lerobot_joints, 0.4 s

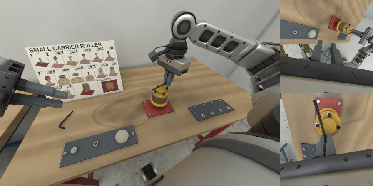R joints 81 71 -64 123 97 -107 -45, 349 -291 165, 0 0 -100, 99 13 0, 4. L joints 98 60 -80 123 122 -61 -118, 353 78 240, 1 -71 -71, 0 -71 71, 23. Torso joints 365. Base. Camera 113 -37 421, 64 -32 -70, -45 -89 0
{"right_j1.pos": 81.0, "right_j2.pos": 70.6, "right_j3.pos": -63.6, "right_j4.pos": 122.7, "right_j5.pos": 97.3, "right_j6.pos": -106.6, "right_j7.pos": -45.1, "right_grip.pos": 4, "left_j1.pos": 97.9, "left_j2.pos": 60.2, "left_j3.pos": -80.1, "left_j4.pos": 123.2, "left_j5.pos": 122.3, "left_j6.pos": -61.0, "left_j7.pos": -118.0, "left_grip.pos": 20, "t1.pos": 364.8, "forward.pos": 0.0, "left.pos": 0.0, "turn_left.pos": 0.0}

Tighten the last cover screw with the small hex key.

{"right_j1.pos": 79.8, "right_j2.pos": 72.4, "right_j3.pos": -62.5, "right_j4.pos": 123.9, "right_j5.pos": 97.5, "right_j6.pos": -106.4, "right_j7.pos": -100.6, "right_grip.pos": 0, "left_j1.pos": 97.7, "left_j2.pos": 60.3, "left_j3.pos": -80.2, "left_j4.pos": 123.3, "left_j5.pos": 122.1, "left_j6.pos": -60.9, "left_j7.pos": -118.1, "left_grip.pos": 20, "t1.pos": 366.1, "forward.pos": 0.0, "left.pos": 0.0, "turn_left.pos": 0.0}
